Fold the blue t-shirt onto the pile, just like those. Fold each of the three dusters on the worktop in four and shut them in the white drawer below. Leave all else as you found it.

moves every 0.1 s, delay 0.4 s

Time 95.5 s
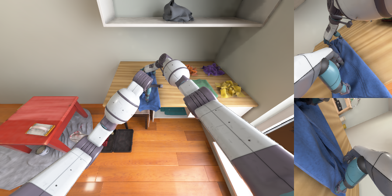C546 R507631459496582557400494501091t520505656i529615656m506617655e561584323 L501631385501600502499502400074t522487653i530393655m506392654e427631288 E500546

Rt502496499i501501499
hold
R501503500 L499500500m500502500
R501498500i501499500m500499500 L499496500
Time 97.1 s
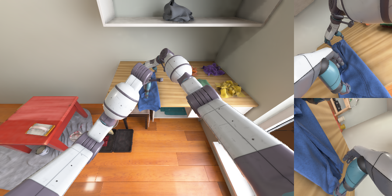C546 R508621459496583556400494502106t521495653i530621655m506621655e564582323 L500620384501600502499502400078t522491653i530393655m506393654e427628291 E500546

R519479469495515504500 L472487485506505496500
R520481466495516504500 L470489484506505497500
R520484465494516504500 L471490484506505497500
R520489464494516504500e530512482 L474492485507505497500
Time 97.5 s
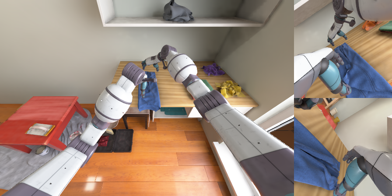C546 R513613453503586551403490523106t521495653i530621655m506621655e575588319 L494614381505599510493510401083t522494653i530391655m506391654e419629287 E500546

R519493466495515505500 L478494487507505496500
R517497466496514508500 L481497488506504496500
R516500467498513510500 L484498490505502497500
R516501467499512511500 L486498490505502497500
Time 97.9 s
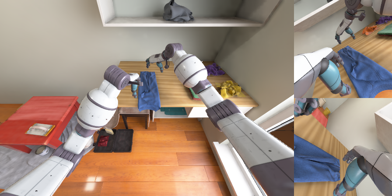C546 R521605438509590544412487545106t521495653i530621655m506621655e589595312 L482609375511598518486520403083t522494653i530391655m506391654e405631278 E500546

R516501466499511511500 L487497491506502497500
R515501466499511511500 L487499491506502497500
R514501466499511510500 L488499491505502498500
R513501466499511510500 L488499492505502498500
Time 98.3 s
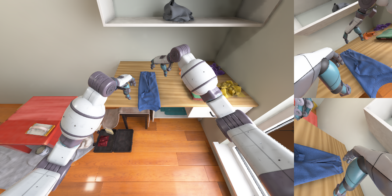C546 R528602424508592538425480563106t521495653i530621655m506621655e600603302 L474607371517595526481529406083t522494653i530391655m506391654e395633267 E500546

R512501467500510510500 L490499493505502498500
R512501469500509509500 L492500493505502497500
R511501470499509508500 L493500493504501498500
R510501471499509508500 L493500494504501498500
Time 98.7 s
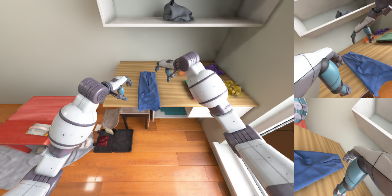C546 R533603409499593537440470574106t521495653i530621655m506621655e608613288 L469606367522592533480538410083t522494653i530391655m506390654e389634258 E500546

R509502473499508507500 L495500495504501498500
R508501475500507506500 L496501495504502498500
R506501480500506505500 L497501496
R503501489
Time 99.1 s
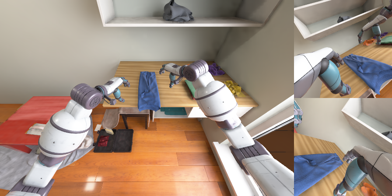C546 R537602396491592538456462581106t521495653i530621655m506621655e612621275 L466605364526588539479544413083t522494653i530391655m506390654e384635249 E500546

R501501497499501501500 L499501500501500500500
hold
hold
R497500507498501501500t500498500i500502500m500502500 L504499513498499499500t500502500i500497500m500497500
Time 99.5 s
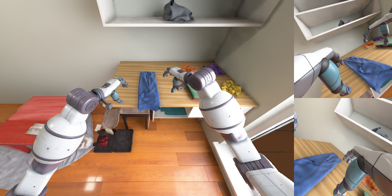C546 R540602385486591540468458585106t521495653i530621655m506621655e613627265 L464605362529586543478549416083t522494653i530391655m506390654e382635243 E500546

R493501514496501503500 L508500526496499498500t500506500i500493500m500494500
R491502521495502504500 L511501536494499497500t500509500i500490500m500491500
R490503523495502504500 L512502539494498497500t500511500i500490500m500490500
R489503523494503505500 L513502540493498497500i500493500m500492500
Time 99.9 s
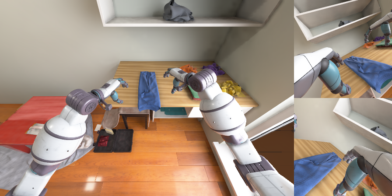C546 R540603384486591539470458586106t521495653i530621655m506621655e613628264 L464605362529585543478550416083t522494653i530391655m506390654e381635242 E500546

R489503524494503505500 L513502541493498497500
R489505526494503505500 L514503543493498497500
R488507527493503506500 L514504544493498496500
R488508528493504506500 L515506544492498496500
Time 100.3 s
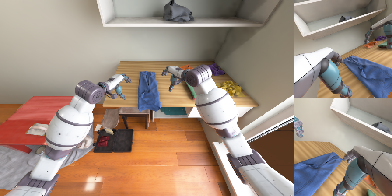C546 R537603391482592534474462589110t521493653i530623655m506623655e608627271 L468605375531587537481544412103t521504653i530380655m506381655e389634256 E500546

R488508528493504506500 L514506544492497496500
R487509528493504507500 L514507543492497496500
R488511529493504507500 L514509541492497496500
R489512529493504506500 L514510540492497496500
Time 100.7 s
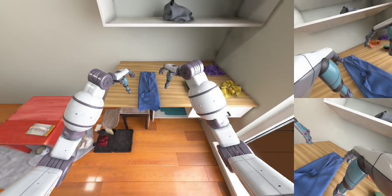C546 R532605402476594525480470593110t521493653i530623655m506623655e599625280 L474607392534590528485535407110t521507653i530377655m506377654e399631273 E500546

R489512528493504506500 L513510538492497496500
R489513527493504506500 L512510535492497497500
R489513526493504506500 L511511532492497497500
R490514525496503505500 L511513530495498497500
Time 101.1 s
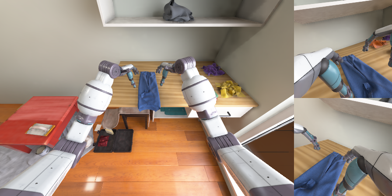C546 R527609413468593516488479597110t521493653i530623655m506623655e589623289 L480610410538591518490523403110t521507653i530377655m506377654e410626287 E500546

R491516523498503504500 L510515527498498498500
R491518521499503503500 L510518523499498498500
R492518520500502502500e495492508 L509519520499498498500e505491509
R493519518500502502500e503490508 L508520518500498498500e497489508
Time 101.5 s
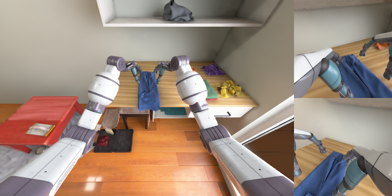C546 R522614424460592508495489599110t521493653i530623655m506623655e580618297 L485614424542590508495511401110t522507653i530377655m506377654e420619299 E500546

R495518517500502502500e501491507 L505519517500498499500e498491507
R495518515499502502500e495495506 L505518513500499498500e499493506
R495516512500502502500e497495505 L504515511500499498500e496493505
R498508508 L501510506e495495503
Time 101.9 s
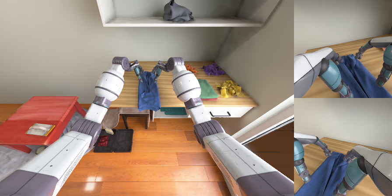C546 R518622434456590506498492600110t521493653i530623655m506623655e575615301 L490621434545589505497507400110t522507653i530377655m506377654e426614304 E500546

hold
R500500499500500500500
R500500499
hold
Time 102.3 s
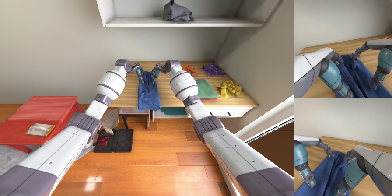C546 R516629440454588506501494600110t521493653i530623655m506623655e574612304 L492628440547588505499506400110t522507653i530377655m506377654e425610307 E500546

R500502500 L500501501
R499502500 L501502500
hold
R499501500 L501502500
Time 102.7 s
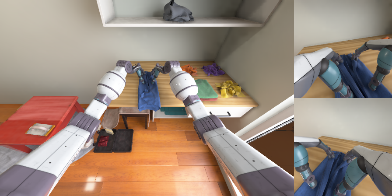C546 R516629441454588506501493600110t521493653i530623655m506623655e575612305 L492629441547588505499507400110t522507653i530377655m506377654e425609308 E500546

L501502501
R499502500
L501502500
Rm500500499 L501502500
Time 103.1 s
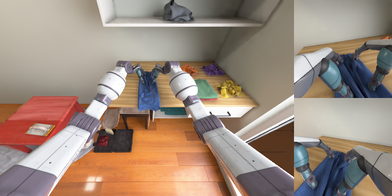C546 R515630441454588506501493600110t521493653i530623655m506623655e574612305 L492629441547588506499507400110t522507653i530377655m506377654e425610308 E500546

L501502500
R500502501
hold
L501502500m500501500
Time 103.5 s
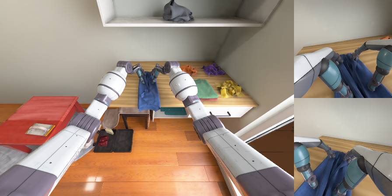C546 R515630441454588506501493600110t521493653i530623655m506623655e574612305 L493630441547588506499507400110t522507653i530377655m506377654e425610308 E500546

Rm499500501
hold
hold
hold
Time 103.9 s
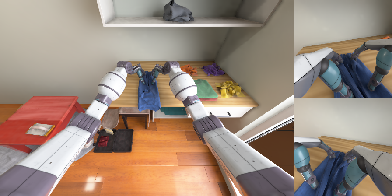C546 R515630441454588506501493600110t521493653i530623655m506623654e574612305 L493630441547588506499507400110t522507653i530377655m506376654e425610308 E500546

hold
Lm500501501
hold
R501501500 L499502501
R502502500 L497502501
R503502501 L496502500
R504502501 L496503500
R505502501 L496503501
R505503500 L495503501m498501500
R505503500 L494503501t499500500
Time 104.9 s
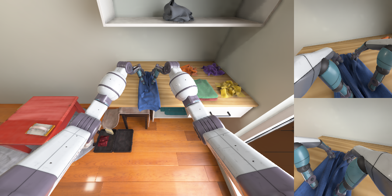C546 R516630441454588507501493600111t522493653i530623655m506623655e575612305 L493630441547588506499507400110t522507653i530377655m507377655e425610308 E500546

R505503501 L494504501
R505504501t499501500 L494504501m498500500
R505504501 L495504500
R505504501t498500499 L495505500
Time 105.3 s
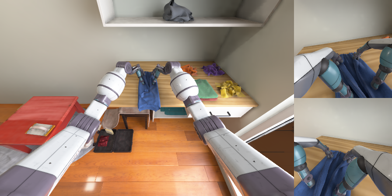C546 R517630441453588507501493600111t522492653i530623655m506624655e575612304 L491630441547588506499508400110t522507653i530377655m507377655e424610307 E500546

R505504501 L495505501m498500500
R505504501 L494505501
R504504501t497500500 L495505501
Lt498500499
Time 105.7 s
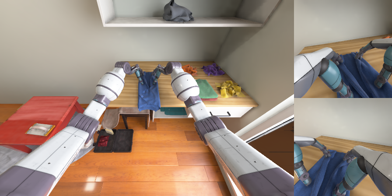C546 R519631441453588507501493600110t523493654i530623655m506624654e576612304 L489630441548588506499508400110t522507653i530377655m506377655e423610307 E500546

Rm498499500
Rt496500500
hold
Lm497501500
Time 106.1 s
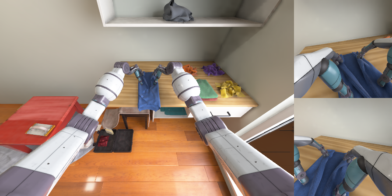C546 R520631441453588507501493600110t523493653i530623655m507624654e577612304 L488631441548588506499508400111t522507654i530377655m506376654e423610307 E500546

R502504501m498498500
Rt496499500
R504503501 L496504501t498499501
R505503501 L495504501
R505503501t496500499 L494505501
R504504501
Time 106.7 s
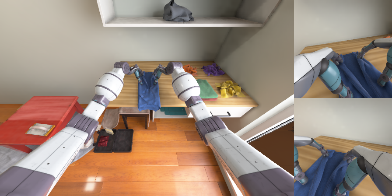C546 R520631441453588507501493600110t522493653i530623655m506624654e577612304 L488631441548588506499508400111t521508653i530377655m506377654e423610307 E500546

Rm499499501 L497505501
Rt495500499
L498505501
Rm499500500 Lt498500499
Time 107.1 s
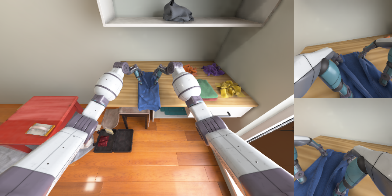C546 R521631441453588507501493600110t522493654i530623655m505623654e577612304 L487630441548588506499508400110t521507654i530377655m505377654e422610307 E500546

Rt496500500 Lm499501500
R502502501 L499503501
R502497501 L498498501m499501501
R503492501t497500500 L498493500
R503488501 L498489500
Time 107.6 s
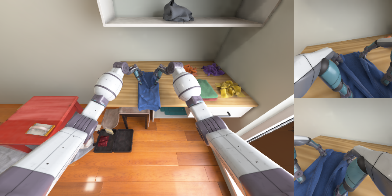C546 R522631441453588507501493600110t521492653i530623655m505623655e578612304 L486630442548588506499508400110t521507654i530377655m505377654e422610307 E500546

R502486499m501500500 L499486499t501500501m501500500
R501486498t502500500 L499486499
R500489499t503500500 L499489499
Lt501500500
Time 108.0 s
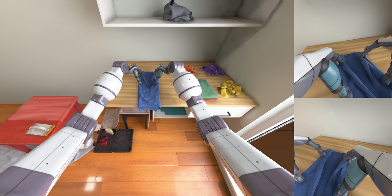C546 R522629441454588506501494600110t518492653i530623655m505623655e578612304 L486629441547588506499507400110t520507653i530377655m505377655e421610307 E500546

hold
L500500500
hold
hold
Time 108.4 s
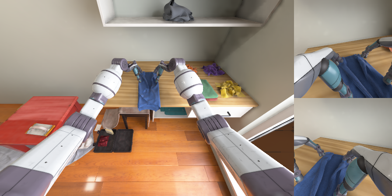C546 R523624440454588506501493600110t520493653i530623655m506623655e579610305 L485624441547588506499507400110t521507654i530377655m505377655e421608308 E500546

R499494496t501502500i500499500m500499500 L501495497501500500500
R498489492501500501500t501505500i500495500m500496500 L501490493t500496500i500503500m500504500
R497487485t500508500i500492500m500492500 L502488486501500500500t500493500i500507500m500507500
R497490478501500500500t500510500i500491500m500490500 L502489479501500500500t500490500i500509500m500510500
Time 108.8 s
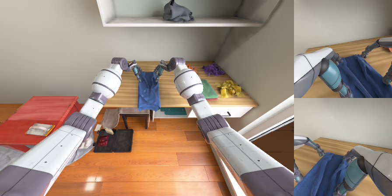C546 R523624440454588506501494600110t521492653i530623655m506623655e579610305 L485624441547588505499507400110t521507653i530377655m505377655e420608308 E500546

R496491470501500500500t500511500i500491500m500490500 L503491470501500500500t500490500i500510500m500510500
R496492464501500500500t500511500i500490500m500490500 L504492463t500490500i500510500m500510500
R494494458t500511500i500489500m500489500 L506494458t500490500i500510500m500511500
R494494455501499500500t500511500i500489500m500489500 L506494455500500500500t500491500i500510500m500511500
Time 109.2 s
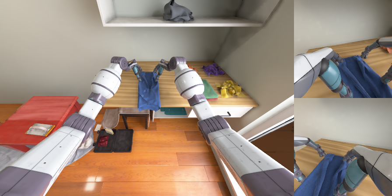C546 R522620437453588507501492600100t522498653i530618655m506619655e580612303 L486620438547588507499508400102t521503654i530381655m505381655e419609306 E500546

R495496455t500510500i500490500m500489500 L506496455t500491500i500510500m500511500e483516476
R496498456t500509500i500490500m500489500 L505498456501501500500t500491500i500510500m500511500
R496500456501500500500t500509500i500489500m500489500 L504500457502501500500t500491500i500510500m500511500
R497502455503500500500t500509500i500489500m500489500e516518469 L504503455502501500500t500491500i500511500m500510500
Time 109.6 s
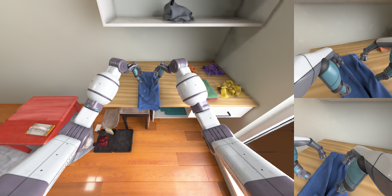C546 R520617423453588509502490600073t521512653i530605655m506605655e585619294 L487617423547588508500510400076t521490654i530394655m506395655e413617298 E500546

R497503453503499500500t500509500i500489500m500490500 L505504453503501500500t500490500i500511500m500510500
R498505452503499501500t500509500i500494500m500495500 L505505452503500500500t500490499i500511499
R497506453503499501500t500509500i500494500m500494500 L504507454503500500500t500489499m500506499
R498508457503500500500t500501499i500497499m500498499 L504508457503501500500t500498499i500503499m500502499
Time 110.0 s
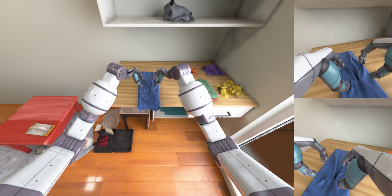C546 R518616404453588511502488599047t521524653i530591655m506590655e590628283 L489616405547588511500512401051t521479654i530407655m506409655e407624287 E500546

R498508464503500500500t501509497i500490497m500494498 L503509464503501501500t501491498i500507498m500505498
R498509472502500500500t500501500i500498500m500498500 L502509473503500501500t500500501i500502500m500502500
R499509483502499500500t500501501 L502509483502500500500t500499501i500500501
R500510492502499500500t499497501i500504501m500502501 L501510492i500496501m500498501
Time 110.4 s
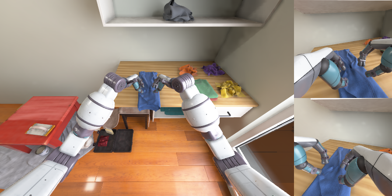C546 R516617385453587516501482598026t521535653i530581655m506581655e596635268 L491617386547587516500518402027t521467653i530420654m506419655e401632273 E500546

R500511498t501509498i500494498m500497499 L500511498t501489497i500506498m500504499
R500512500t500501500i500500501m500499500 L500512500500500500500t500498500i500501500m500501500
R500512500t500503500i500499500m500499500 L500513500t500497500i500501500e497501494
R500512500t499497502i500503501m500502501 L500513499t500492498i500504499m500502499
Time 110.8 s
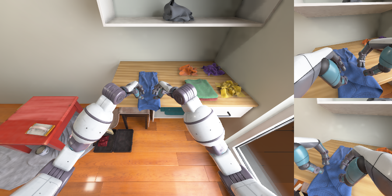C546 R515620373453586520501478598018t522538653i530576654m506577654e599640256 L492620374547586520500522403021t522464653i530423654m506423654e399637263 E500546

R500512500t499498501i500502500 L500511500t500502501i500498501m500499501
R500511500m500501500 L500510500
R500507500t500499500 L500506500m500498501
hold
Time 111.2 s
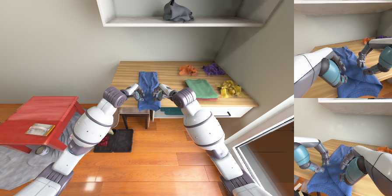C546 R515625373453586521501477597014t522541652i530575655m506576654e599641252 L492625373547586519499522403015t522460653i530425654m506424654e398638260 E500546

hold
hold
L500501501
hold
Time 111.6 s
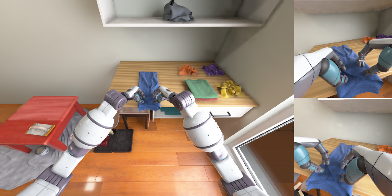C546 R515629373453586521501477597018t521539653i530577655m506577654e599642250 L492629373547586519499522403017t522461653i530423655m506423655e398639258 E500546

R499501500 L501501500
L501502500
R499502500 L501502500
L501502501
L501502501
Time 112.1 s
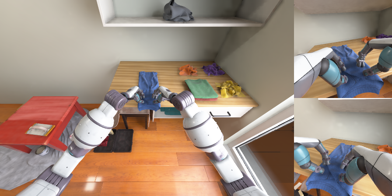C546 R515629373453586521501477597018t521539653i530577655m506577654e599642250 L492629373547586520499522403018t522461654i530423655m506423655e398639258 E500546

R500501501 L501502500
L501502500
Lt499500499
R499501500
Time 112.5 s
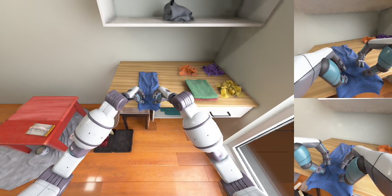C546 R515630373453586521501477597018t521539653i530577655m506577654e598642250 L493630373547586520500522403018t522461654i530423655m506423655e398639258 E500546

hold
hold
hold
hold
Lt499501501
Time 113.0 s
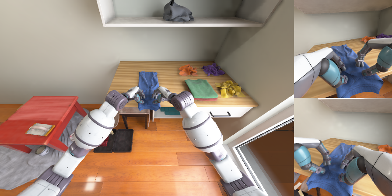C546 R515630373453586521501477597018t521539653i530577655m506577654e598642250 L493630373547586520499522403018t522461653i530423655m506423655e398639258 E500546

Rm500500501
R501501500 L499502500
R503501500 L498502500
R504502499 L497502499m501500499
R504502499 L496502499
R503503499 L495502499t498502500
R504503499m500500499 L495503499
R504503498 L495503499
R505503498 L494503499t497503501m499500501
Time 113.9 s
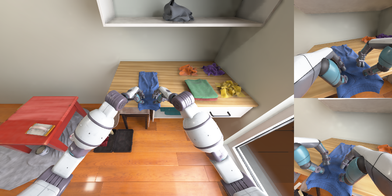C546 R516630373453586521501477597018t521539653i530577655m506577655e599642250 L492631373547586520500522403017t522460653i530423655m506423654e398639257 E500546

R504503499 L494503499t496504501
R504503499t498498500 L494503499
R504503499t497498500 L495504499t495505500
R504503499t496497500 L496505499
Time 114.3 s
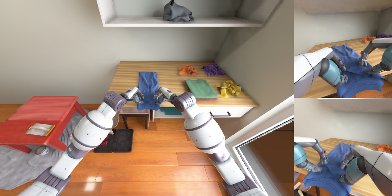C546 R517631372453586521501477597017t522540653i530577655m506577654e600642248 L491631372547586520500522403016t523459653i530423655m507423654e397639256 E500546

R504503500 L496504499t494506501
R503503500t495496500 L496504499t494506501
Rt495495501 L497505500t494506501
R502503501t495495501m500500501 Lt493506501
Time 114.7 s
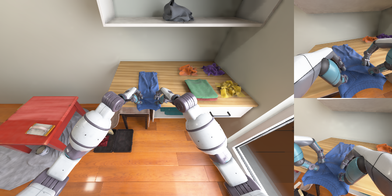C546 R519631371453586521501477597016t524541653i530577655m506578654e602642247 L489631372547586520500523403017t523459653i530423655m506422655e395639255 E500546

Rt494495501
R501504501t494495501
Rt494495501 Lt492506501
R501504501t494494501
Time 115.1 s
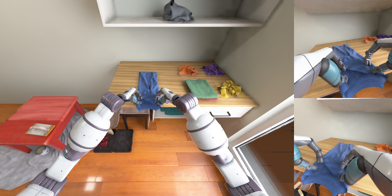C546 R520631371453586521501477597016t523541652i530577655m506578654e602642247 L488631372548586520500523403017t523460653i530423655m506422655e394638254 E500546

Rt493494501 Lt492507501m500501500
R501502501m499500500 L498502500t492507500m500501499
R501497500t493494501m499500499 L498498500
R502493499t493494501 L498493499t492507500m500501499
R502489498 L498489497
R502487496t498498500m501500500 L498487495m500500501
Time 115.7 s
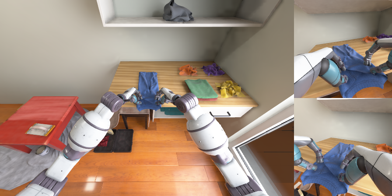C546 R520631371453586521501477597017t522540653i530577655m506577655e602642247 L488631372548586520500523403017t523460653i530423655m506422655e394638254 E500546

R502486494501500500500t503502499 L497487494501500500500t504497500m500499501
R501490494t505504499 L498490495502500500500t506495500
L499495497t506495500
R500499499t503502500
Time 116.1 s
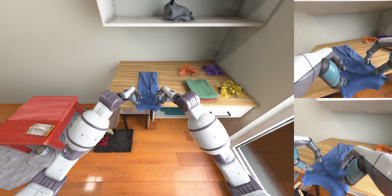C546 R521628370453586521501477597023t516534654i530577655m505577654e603641247 L487628370547586519500522403023t515467653i530423655m506423654e393638255 E500546

hold
hold
R503494492506500499500t500499500i500502500m500502500 L497494492505500501500i500499500m500499500
R507488484512501498500t500495500i500505500m500505500 L494488484511500502500t500504500i500496500m500496500
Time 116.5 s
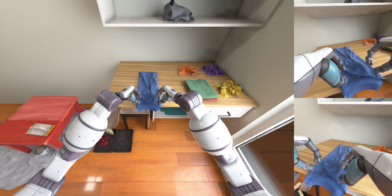C546 R521624368453586522501476597019t520538653i530577655m506577654e604641247 L486624369547586521500524403019t520462653i530423655m506423655e392637254 E500546

R510487476515501497500t500492500i500508500m500508500 L491487476514500502500t500507500i500492500m500493500
R512490473515501497500t500490500i500510500m500510500 L489490473515499502500t500510500i500490500m500490500
R512494473515501498500t500489500i500511500m500511500 L489495473515499503500t500511500i500489500m500489500
R510498473515501498500t500489500i500511500m500511500 L491498474515499503500t501511500i500489500m500489500
